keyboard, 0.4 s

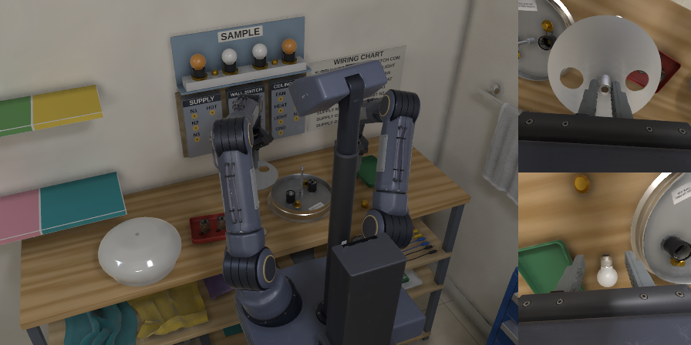R 296 1075 1509, -1 100 0, -97 0 -24, 56. L -52 954 1365, -1 100 0, -82 -1 -58, 17. Base. Camera 2042, -2 58 81, 100 3 0

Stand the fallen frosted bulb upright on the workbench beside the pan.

L> d83 w46 x3
